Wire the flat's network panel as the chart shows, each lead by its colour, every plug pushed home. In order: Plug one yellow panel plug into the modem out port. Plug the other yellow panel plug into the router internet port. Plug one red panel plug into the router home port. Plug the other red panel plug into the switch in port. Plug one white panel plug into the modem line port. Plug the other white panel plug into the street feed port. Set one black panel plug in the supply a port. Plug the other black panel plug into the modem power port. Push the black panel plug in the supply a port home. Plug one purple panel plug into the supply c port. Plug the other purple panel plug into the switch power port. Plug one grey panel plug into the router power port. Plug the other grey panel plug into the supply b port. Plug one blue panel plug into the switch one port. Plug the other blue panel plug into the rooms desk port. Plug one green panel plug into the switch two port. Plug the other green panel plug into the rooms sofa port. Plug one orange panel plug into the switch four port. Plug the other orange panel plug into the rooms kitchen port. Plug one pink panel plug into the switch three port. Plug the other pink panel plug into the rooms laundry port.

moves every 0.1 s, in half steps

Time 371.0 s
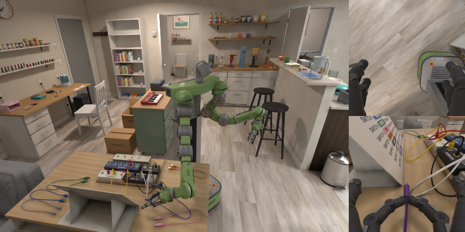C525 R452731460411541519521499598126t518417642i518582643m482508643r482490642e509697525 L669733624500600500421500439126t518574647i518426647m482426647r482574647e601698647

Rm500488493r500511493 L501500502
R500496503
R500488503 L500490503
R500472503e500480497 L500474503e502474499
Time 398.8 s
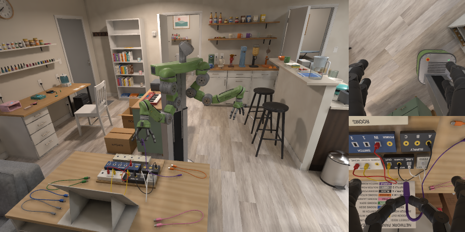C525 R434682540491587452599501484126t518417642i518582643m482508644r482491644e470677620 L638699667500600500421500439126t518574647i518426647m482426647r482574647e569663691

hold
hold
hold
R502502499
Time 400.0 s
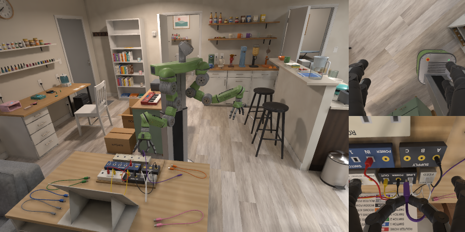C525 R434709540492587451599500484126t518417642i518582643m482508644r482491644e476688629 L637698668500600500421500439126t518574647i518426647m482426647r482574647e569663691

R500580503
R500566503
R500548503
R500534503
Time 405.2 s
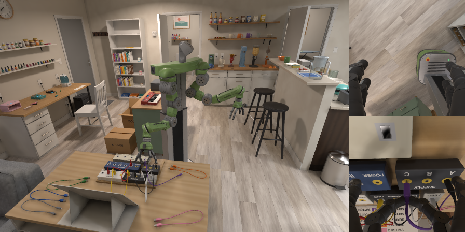C525 R434728540492585448599499484126t518417642i518582643m482508643r482492643e480692635 L637698668500600500421500439126t518574647i518426647m482426647r482574647e569663691

R499498498m500486493
R497498495r500513493
R497498492m500486492r500513492
hold
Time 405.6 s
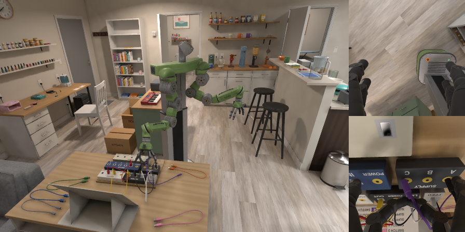C525 R434728539492586449599499484126t518417642i518582643m482504641r482495641e479692634 L637698668500600500421500439126t518574647i518426647m482426647r482574647e569663691

Rm500490493
hold
hold
hold
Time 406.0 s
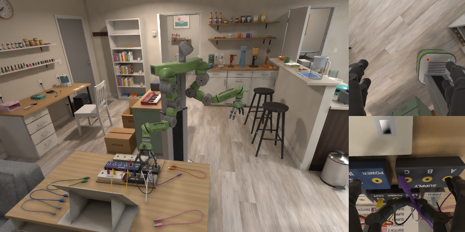C525 R434728539492586449599499484126t518417642i518582643m482505640r482494640e479692634 L637698668500600500421500439126t518574647i518426647m482426647r482574647e569663691

hold
R496500498
R493498493
R491496491
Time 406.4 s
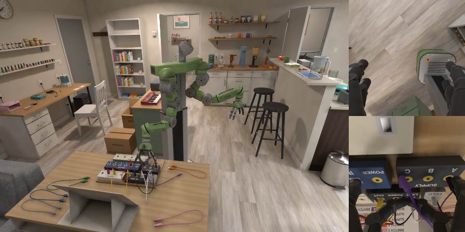C525 R433728538492586449599499484126t518417642i518582643m482505640r482494640e478692633 L637698668500600500421500439126t518574647i518426647m482426647r482574647e569663691

R494496495
R496498498
R497498500
hold
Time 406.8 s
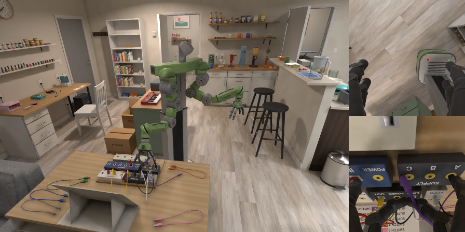C525 R432728537492586449599499484126t518417642i518582643m482505640r482494640e478692632 L637698668500600500421500439126t518574647i518426647m482426647r482574647e569663691

hold
hold
hold
R500500500493500500500
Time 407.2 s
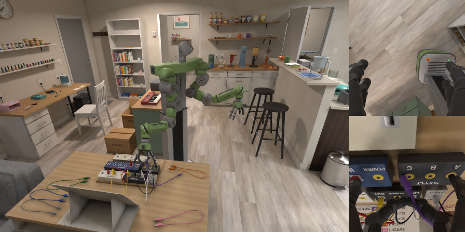C525 R432727537492585449599499484126t518417642i518582643m482505640r482494640e478692632 L637698668500600500421500439126t518574647i518426647m482426647r482574647e569663691

R499502498487500502500
R497502500481502504500
R497500500479502505500
R499502498481500504500
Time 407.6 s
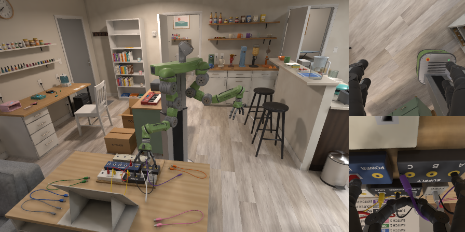C525 R432728536490578438599500483126t518417642i518582643m482505640r482494640e481693637 L637698668500600500421500439126t518574647i518426647m482426647r482574647e569663691

R500502497484500502500
R499500498488500501500
hold
Ri500501500
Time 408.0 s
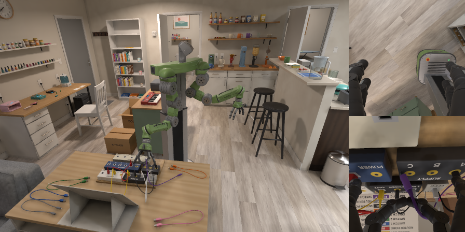C525 R432728536490574433599499484126t518417642i518582643m482505640r482494640e483693639 L637698668500600500421500439126t518574647i518426647m482426647r482574647e569663691

hold
Rt500509503
Rt500528507
Rt500548508
Rt500555502i500495502
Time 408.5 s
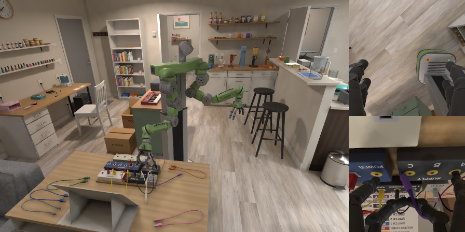C525 R432728536490574433599499484111t518456651i518582643m482505640r482494640e483693639 L637698668500600500421500439126t518574647i518426647m482426647r482574647e569663691

Rt500543497i500493502
R500500500
Rt500509497
Ri500499500
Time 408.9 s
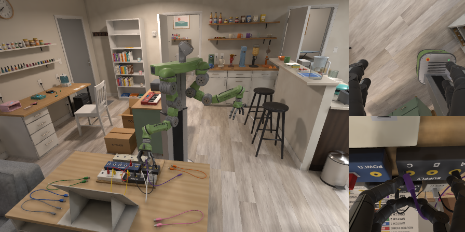C525 R432728536489574433599499484071t518488647i518575645m482505640r482494640e483693639 L637698668500600500421500439126t518574647i518426647m482426647r482574647e569663691

hold
hold
hold
hold
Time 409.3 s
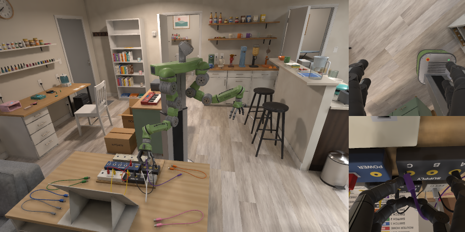C525 R432728536489574433599499484070t518489646i518575646m482505640r482494640e483693639 L637698668500600500421500439126t518574647i518426647m482426647r482574647e569663691

Ri500490501
Ri500479505
Ri500469505
Ri500470503
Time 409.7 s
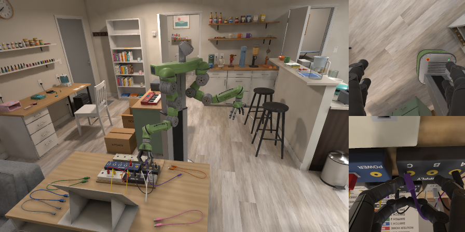C525 R432728536489574433599499484045t518489646i518550650m482505640r482494640e483693639 L637698668500600500421500439126t518574647i518426647m482426647r482574647e569663691

Ri500470500
Ri500471497
Ri500475496
hold
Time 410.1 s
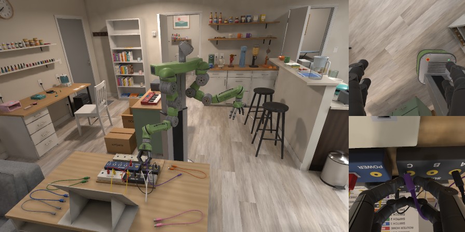C525 R432728536489574433599499484012t518489646i518516648m482505640r482494640e483693639 L637698668500600500421500439126t518574647i518426647m482426647r482574647e569663691

hold
Ri500493498
Ri500491497
Rt500502500i500490497
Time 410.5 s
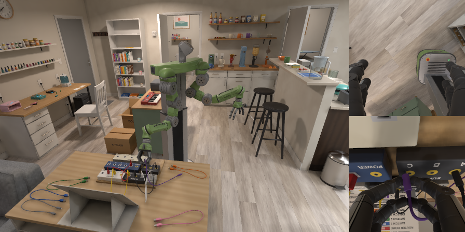C525 R432728536489574433599499484009t518487647i518512647m482505640r482494640e483693639 L637698668500600500421500439126t518574647i518426647m482426647r482574647e569663691

Rt500504499i500490496
Rt500507498
Rt500509497i500493497
hold
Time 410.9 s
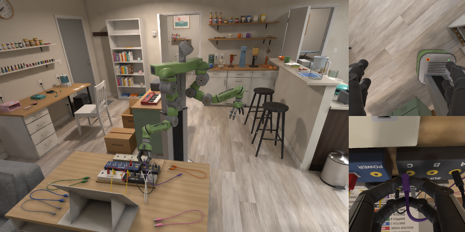C525 R432728536489574433599499484008t518487648i518511646m482505640r482494640e483693639 L637698668500600500421500439126t518574647i518426647m482426647r482574647e569663691

hold
hold
R500498500499500498500
R500496497498500494500
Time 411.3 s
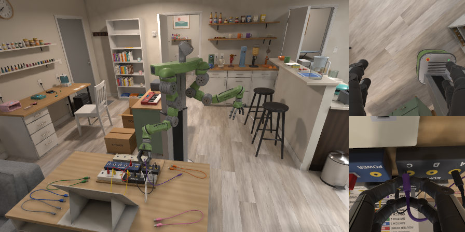C525 R432728536490574433599499484008t518488647i518511647m482505640r482494640e483693639 L637698668500600500421500439126t518574647i518426647m482426647r482574647e569663691

R500496493497500492500
R502496489496500491500
R503498490494500492500
R503500493
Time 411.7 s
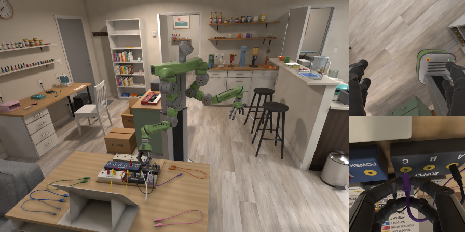C525 R433727533494572431598492484008t518488647i518511647m482505640r482494640e482693638 L637698668500600500421500439126t518574647i518426647m482426647r482574647e569663691

R500502497498500497500
hold
R498502501
R498504501
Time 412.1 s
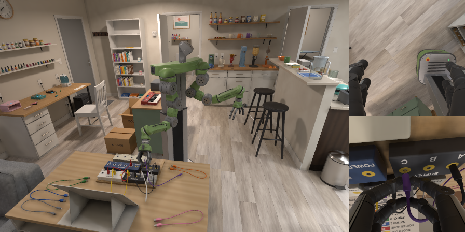C525 R433728533495572430598491484008t518488647i518511647m482505640r482494640e482693638 L637698668500600500421500439126t518574647i518426647m482426647r482574647e569663691

R498504501
R501504502
hold
hold
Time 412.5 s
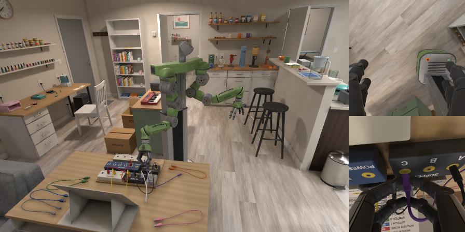C525 R433728533495572430598491484008t518488647i518511647m482505640r482494640e482694638 L637698668500600500421500439126t518574647i518426647m482426647r482574647e569663691

hold
Rt500515494i500487495
Rt501523489i500486494
Rt501530484
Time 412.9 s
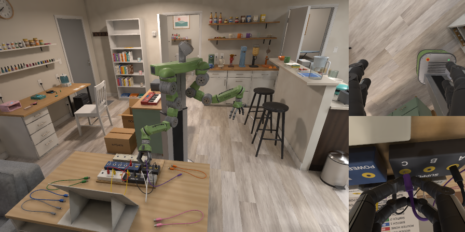C525 R433728533495572430598492484007t518492646i518514647m482505640r482494640e482694638 L637698668500600500421500439126t518574647i518426647m482426647r482574647e569663691

Rt501533479
R500500500t501533476
Rt501530477
hold
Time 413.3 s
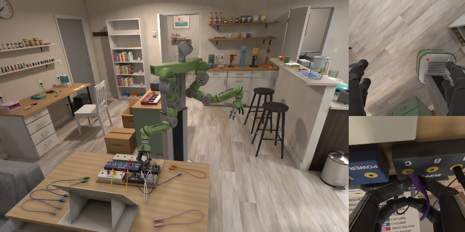C525 R431729533494572430598492484003t519503641i518522650m482506640r482494640e481694638 L637698668500600500421500439126t518574647i518426647m482426647r482574647e569663691

hold
hold
Rt499483511
Rt499481512
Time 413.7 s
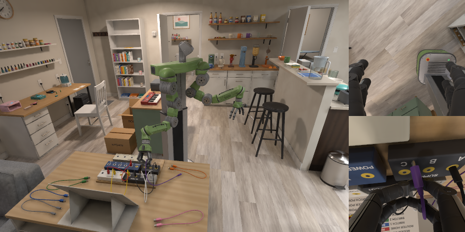C525 R433728533495572430598492484000t519510637i518516648m482505640r482494640e482694638 L637699668500600500421500438126t518574647i518426647m482426647r482574647e569663691

hold
hold
Rt500495503
R498498501
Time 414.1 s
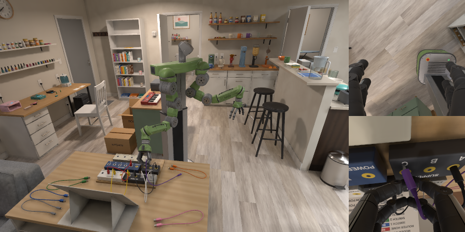C525 R433729533495572430598491484000t519502641i518510647m482505640r482494640e482694638 L637698668500600500421500439126t518574647i518426647m482426647r482574647e569663691

hold
R498498501
hold
hold
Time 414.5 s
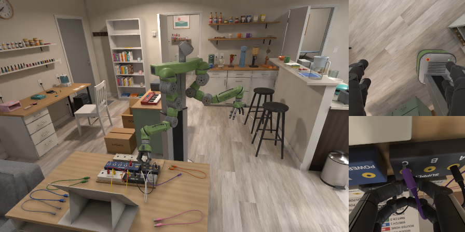C525 R432728533495572430598491484000t519502640i518510647m482505640r482494640e482694638 L637698668500600500421500439126t518574647i518426647m482426647r482574647e569663691

Rt500477506i500514499
Rt500474506
hold
Rt500492501
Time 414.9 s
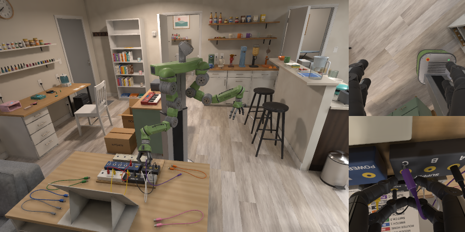C525 R432728533495572430598491484030t519477646i518523646m482505640r482494640e481694638 L637698668500600500421500439126t518574647i518426647m482426647r482574647e569663691

hold
hold
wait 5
R501500502
hold
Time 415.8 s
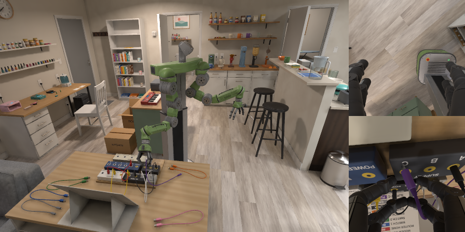C525 R433728533495572430598491484033t519475647i518524646m482505640r482494640e482694638 L637698668500600500421500439126t518574647i518426647m482426647r482574647e569663691

hold
hold
R500498503510500497500
R501496504521500495500
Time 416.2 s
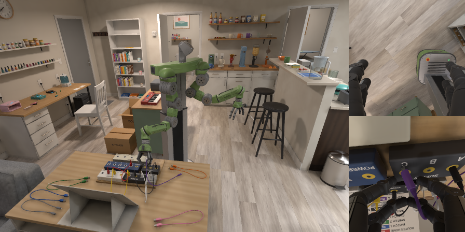C525 R433728533496575434598491483033t519475647i518524646m482505640r482494640e481693637 L637698668500600500421500439126t518574647i518426647m482426647r482574647e569663691

R502496506529500492500
R503498510536500489500
R501496509539500489500
R501494509536500489500
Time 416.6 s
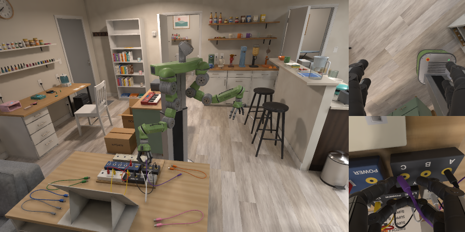C525 R434728535501589454598489481033t519475647i518524646m482505640r482494640e475691628 L637698668500600500421500439126t518574647i518426647m482426647r482574647e569663691

R500494507529498492500
R499496506521498495500
hold
hold
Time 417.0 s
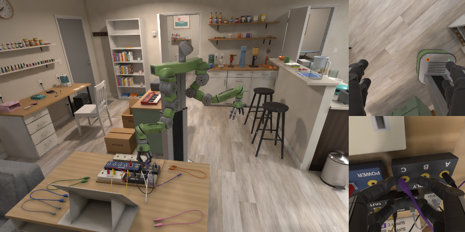C525 R434728536504594465597488480033t519475647i518524646m482505640r482494640e471689622 L637698668500600500421500439126t518574647i518426647m482426647r482574647e569663691

hold
R500498503
hold
R502498499497500500500
R502500496496500501500
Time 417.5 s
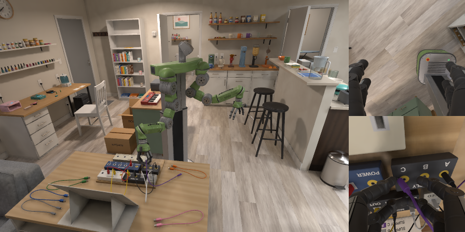C525 R434728536504593464597488480033t519475647i518524646m482505640r482494640e471689622 L637698668500600500421500439126t518574647i518426647m482426647r482574647e569663691

R505500494491500501500
R506500491487500502500
R507500490485500503500
R507500490485500503500
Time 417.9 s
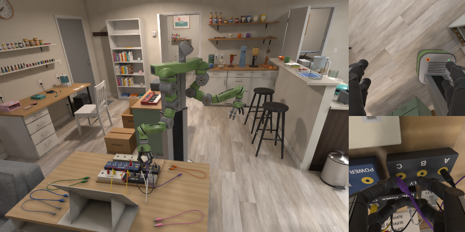C525 R435728534503590456598488481033t519475647i518524646m482505640r482494640e473690624 L637698668500600500421500439126t518574647i518426647m482426647r482574647e569663691

R506500491487500502500
R503500493491502501500
R502500496494502502500
R500500500497500500500
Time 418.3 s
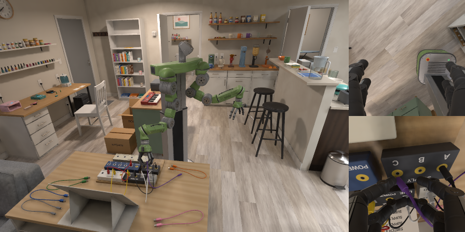C525 R436728532501587451598488481033t519475647i518524646m482505640r482494640e474691627 L637698668500600500421500439126t518574647i518426647m482426647r482574647e569663691

hold
hold
hold
R502498503
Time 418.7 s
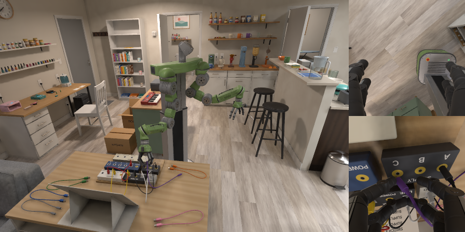C525 R436728532502587451598488482033t519475647i518524646m482505640r482494640e474691627 L637698668500600500421500439126t518574647i518426647m482426647r482574647e569663691

R505498507
R504498509
R504498509
R503500508
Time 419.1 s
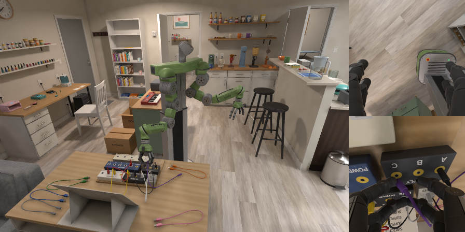C525 R437728534502587451598488482033t519475647i518524646m482505640r482494640e475691628 L637698668500600500421500439126t518574647i518426647m482426647r482574647e569663691

R502502506
R501504504
hold
hold
